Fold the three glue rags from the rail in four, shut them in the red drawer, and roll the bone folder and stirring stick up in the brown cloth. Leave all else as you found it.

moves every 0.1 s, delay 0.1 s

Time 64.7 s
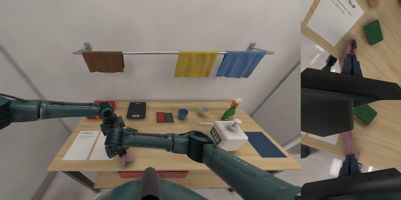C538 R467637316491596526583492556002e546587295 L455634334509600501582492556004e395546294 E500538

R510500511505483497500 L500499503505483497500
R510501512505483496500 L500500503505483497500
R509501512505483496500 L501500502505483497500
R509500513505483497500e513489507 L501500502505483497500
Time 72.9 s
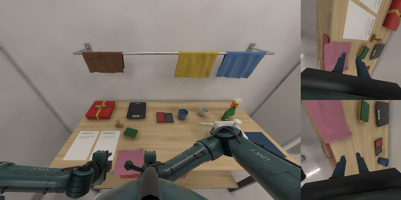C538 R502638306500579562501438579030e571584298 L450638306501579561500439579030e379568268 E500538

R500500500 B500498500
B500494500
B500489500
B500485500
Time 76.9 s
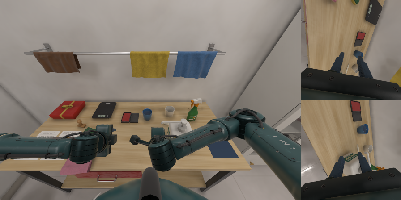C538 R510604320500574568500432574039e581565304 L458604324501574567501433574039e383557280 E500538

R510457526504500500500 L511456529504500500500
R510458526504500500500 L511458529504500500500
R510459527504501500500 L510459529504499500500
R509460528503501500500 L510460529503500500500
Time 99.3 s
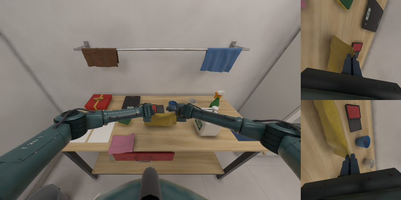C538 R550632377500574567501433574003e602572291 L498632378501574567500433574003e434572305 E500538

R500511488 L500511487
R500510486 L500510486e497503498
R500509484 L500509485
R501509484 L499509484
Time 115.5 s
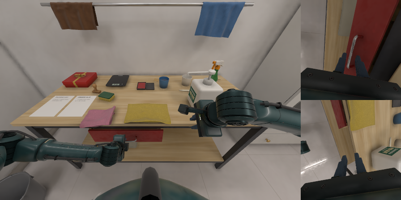C538 R546584318500587550501450587023e618555281 L463640329500576565500435576026e394572285 E500538

L501504504
L501504504
L500504503
L500505504
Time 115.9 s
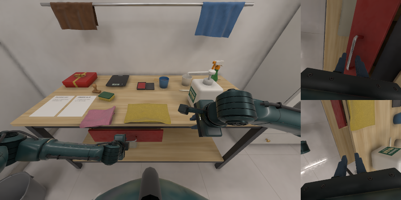C538 R546584318500587550501450587023e618555281 L464642331500576564500436576026e394573285 E500538

L500505504
L501505504
L500504504
L500504504499501500500e501498503
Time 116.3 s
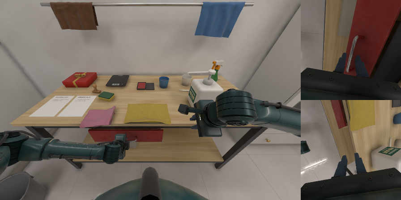C538 R546584318500587550501450587023e618555281 L464644332500576564500436576026e395574286 E500538

L500504503e502498503
L500504504500500500500e502500502
L500504504e502501501
L500505504
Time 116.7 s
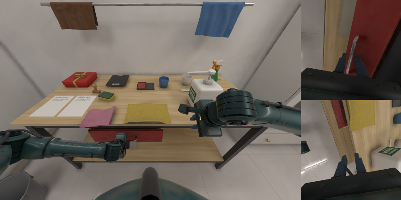C538 R546584318500587550501450587023e618555281 L464645334500577564501436577026e396573287 E500538

L501505504
L501504504
L500503503
hold
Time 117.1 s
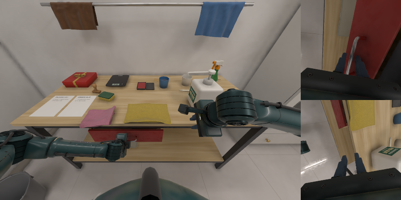C538 R546584318500587550501450587023e618555281 L464647335500577564501436577026e397574287 E500538

hold
L500500500
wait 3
L500499501
hold
hold
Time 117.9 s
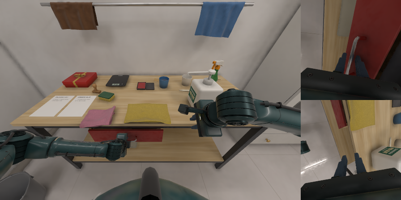C538 R546584318500587550501450587023e618555281 L464647336500577564501436577026e397574287 E500538

L500500500
hold
L500500500500500500492
hold
L500500500500500500492
hold
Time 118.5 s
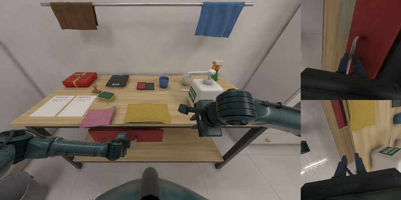C538 R546584318500587550501450587023e618555281 L464647336500577564501436577013e397574287 E500538

L500500500500500500495
hold
L500500500500500500496
hold
hold
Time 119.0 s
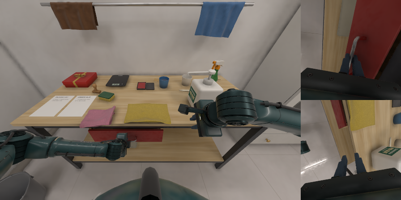C538 R546584318500587550501450587023e618555281 L464647336500577564500436577010e397574287 E500538

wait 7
L500500499
L500500497
L500500494
L500500492
L500500492
L500500493
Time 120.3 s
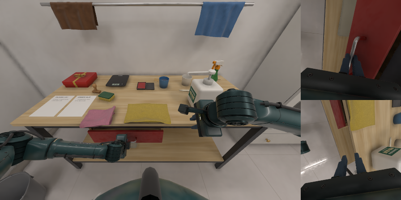C538 R546584318500587550501450587023e618555281 L464647333500577564500436577010e396574286 E500538

L500500493
L500500493
L500500493
L500500494
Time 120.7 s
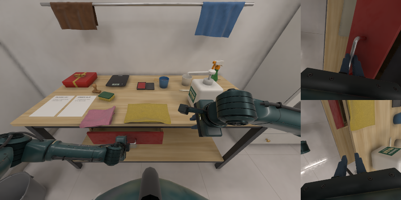C538 R546584318500587550501450587023e618555281 L464647331500577564500436577010e396575285 E500538

L500500494
L500500493
L500500493
L500500493
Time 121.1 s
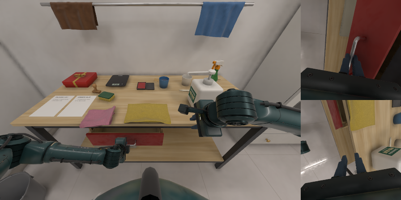C538 R546584318500587550501450587023e618555281 L464647328500577564500436577010e396576285 E500538

L500500493
L500500493
L500500493
L500500494
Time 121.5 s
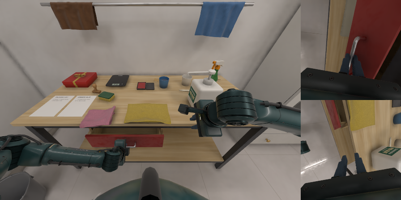C538 R546584318500587550501450587023e618555281 L464647326500577564500436577010e395576284 E500538

L500500493
L500500493
L500500493
L500500494
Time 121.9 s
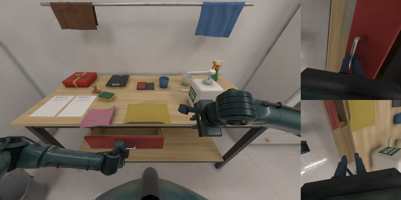C538 R546584318500587550501450587023e618555281 L464647323500577564500436577010e395577283 E500538

L500500493
L500500493
L500500493
L500500494e499498501
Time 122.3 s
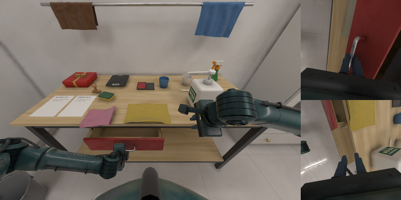C538 R546584318500587550501450587023e618555281 L464647321500577564500436577010e394577282 E500538

L500500494
L500500494500502501500
L500500493
L500500493
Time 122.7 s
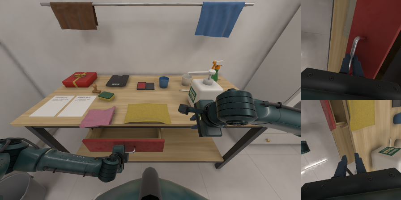C538 R546584318500587550501450587023e618555281 L464647318500577564500436577010e394577282 E500538

L500500493
L500500493
L500500493
L500500494
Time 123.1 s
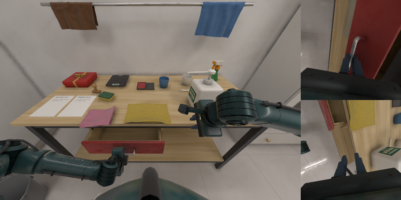C538 R546584318500587550501450587023e618555281 L464647316500577564500436577010e394578281 E500538

L500500494
L500500493
L500500493499501501500
L500500493
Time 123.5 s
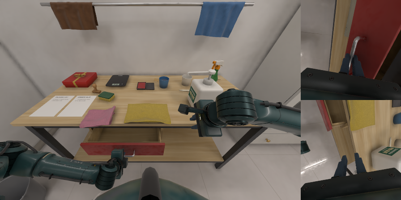C538 R546584318500587550501450587023e618555281 L464647313500577564500436577010e394579280 E500538

L500500493498501501500
L500500493
L500500493498501501500
L500500493498501501500
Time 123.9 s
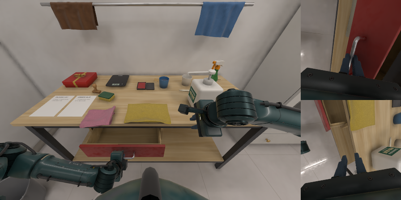C538 R546584318500587550501450587023e618555281 L464647311501578563500437578010e393579280 E500538

L500500493
L500500493498501501500
L500500493
L500500493498501501500
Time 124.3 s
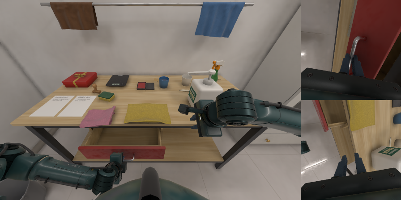C538 R546584318500587550501450587023e618555281 L464647308501579561500439579010e393579279 E500538

L500500493
L500500493498501501500
L500500493
L500500493498501502500e502499503
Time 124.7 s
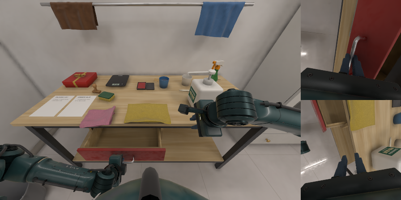C538 R546584318500587550501450587023e618555281 L464647306501580560500440580010e392579278 E500538

L500500493e502499503
L500500493498501501500e502500502
L500500493
L500500493498501501500
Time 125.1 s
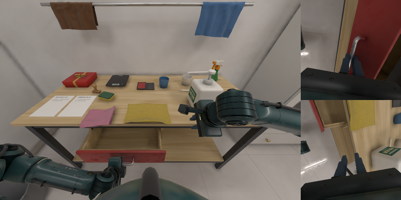C538 R546584318500587550501450587023e618555281 L464647303501581559500441581010e392579279 E500538

L500500493
L500500493498501502500
L500500493
L500500493498501502500
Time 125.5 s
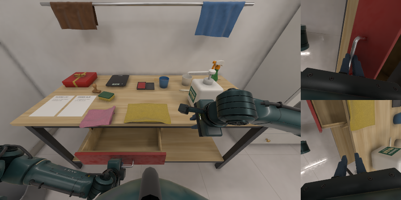C538 R546584318500587550501450587023e618555281 L464647300501582557500443582010e392580278 E500538

L500500493
L500500493498501501500
L500500492
L500500492498501501500
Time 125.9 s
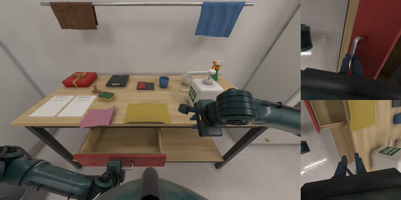C538 R546584318500587550501450587023e618555281 L464647298501583556500444583010e392580277 E500538

L500500493
L500500493498501502500
L500500493
L500500493498501501500
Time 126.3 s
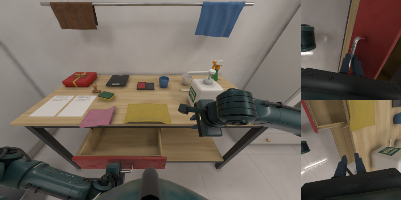C538 R546584318500587550501450587023e618555281 L464647295501584554500446584010e392581277 E500538

L500500495
L500500497
hold
hold
L500500499499501502500
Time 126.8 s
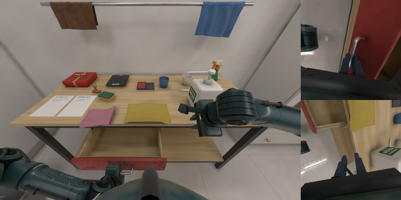C538 R546584318500587550501450587023e618555281 L464647294501585553500447585010e392581276 E500538

L500500499497501502500
L500500498495501502500
L500501498493501502500
L500501497492501502500
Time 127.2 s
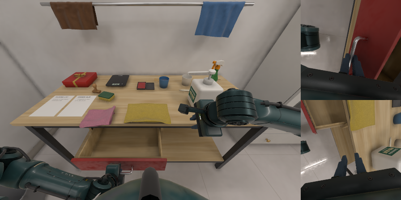C538 R546584318500587550501450587023e618555281 L464647293501588548500452588010e392580277 E500538

L500501497490501502500
L500501496490501502500
L500501495490502502500e501492507
L500501495490502501500e501492507
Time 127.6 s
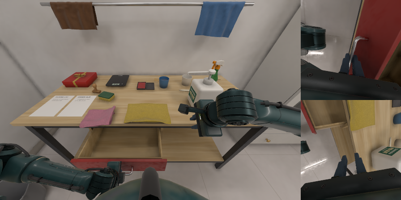C538 R546584318500587550501450587023e618555281 L464648292500593536500464593010e392578279 E500538

L500501494490502501500
L500501494490501502500
L500501493491501502500
L500501493491502502500
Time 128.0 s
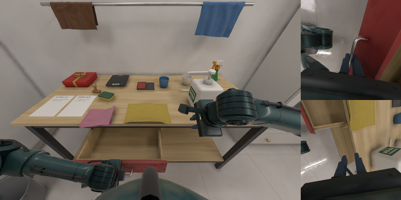C538 R546584318500587550501450587023e618555281 L464648290500597524500476597010e391576280 E500538

L500501492492502501500
L500500492494502501500
L500500492495502501500
L500500492495502501500
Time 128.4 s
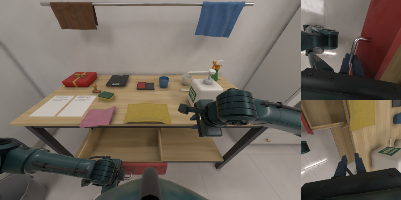C538 R546584318500587550501450587023e618555281 L464648287500599515500485599010e391575281 E500538

L500500492495502501500
L500500492495502501500
L500500492495502501500
L500500492496502501500
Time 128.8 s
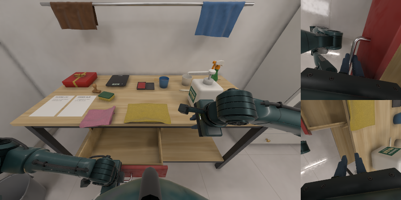C538 R546584318500587550501450587023e618555281 L464648284500600509500491600010e391575281 E500538

L500501493497502501500
L500501493497502501500
L500501492
L500501492498502501500
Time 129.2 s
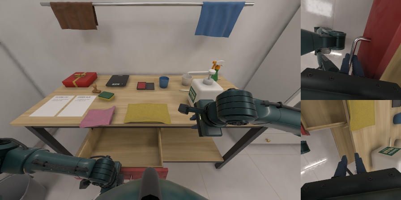C538 R546584318500587550501450587023e618555281 L464648281500600505500495600010e391575280 E500538

L500501492498502501500
L500501493498502501500
L500501493498502501500
L500501493498502501500
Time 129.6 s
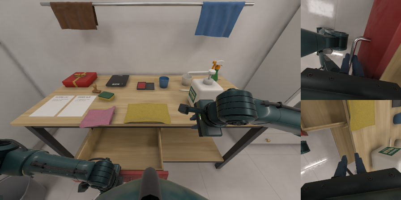C538 R546584318500587550501450587023e618555281 L464648278500600503500497600010e391575280 E500538

L500501493498502501500
L500500493498502501500
L500500493498502501500
L500500493498502501500
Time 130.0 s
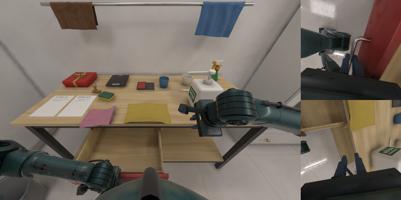C538 R546584318500587550501450587023e618555281 L464648276500600501500499600010e391576279 E500538

L500500493498502501500
hold
hold
L500501499
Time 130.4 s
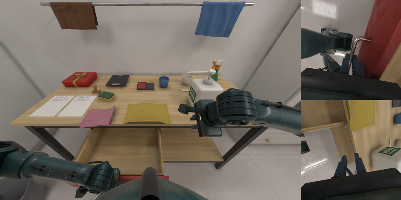C538 R546584318500587550501450587023e618555281 L464648274500600500500500600010e391576279 E500538

hold
L500500500500500500500
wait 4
L500500500500501500510
L500500500500501500509
hold
hold
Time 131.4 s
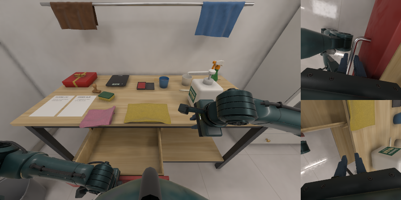C538 R546584318500587550501450587023e618555281 L464648274500600500500500600019e391576279 E500538

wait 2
L500497500
L500492500500501501500
L499485500
L500479500
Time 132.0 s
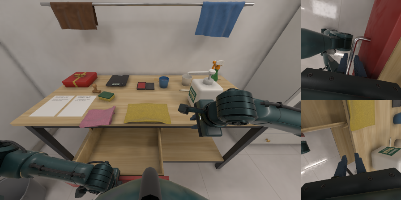C538 R546584318500587550501450587023e618555281 L464646274499600500501500600019e391575280 E500538

L500476500
L500478500
L499481502
L498485506501500500500
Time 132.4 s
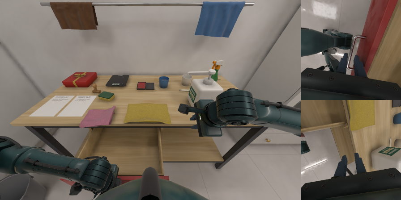C538 R546584318500587550501450587023e618555281 L464636274499600500502500600019e390572281 E500538

L495488515502500500500
L490490525503500500500
L487491533503500500500
L483490540504500500500
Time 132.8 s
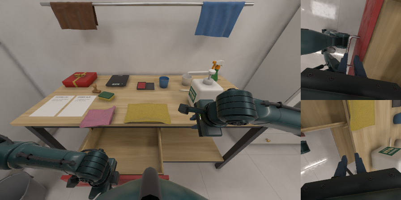C538 R546584318500587550501450587023e618555281 L461631281500600503502497600018e386566280 E500538

L482490540506500500500
L481489537510500501500
L481489531513500501500
L480488529515500500500
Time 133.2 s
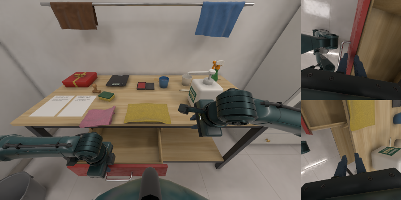C538 R546584318500587550501450587023e618555281 L454627296499599513502487599019e380560275 E500538

L479487528515500500500
L478487528514500500500
L480488524513500500500
L483490518510500500500
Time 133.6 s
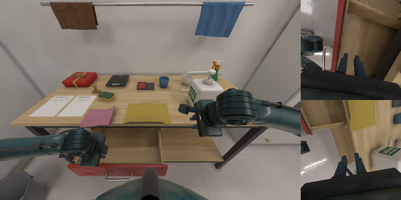C538 R546584318500587550501450587023e618555281 L445622308499595533502467594019e374555266 E500538

L489493511506500500500
L495497506503500500500
hold
hold
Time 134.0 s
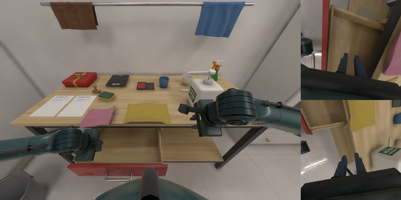C538 R546584318500587550501450587023e618555281 L441619312500592540502460592019e373554263 E500538

hold
hold
hold
L501500499
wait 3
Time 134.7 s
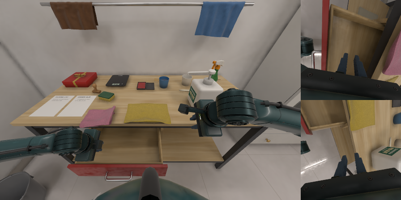C538 R546584318500587550501450587023e618555281 L441619312500592540502460592019e373554263 E500538

B500502500
B499508500
B498516500
B497524500
B497529500
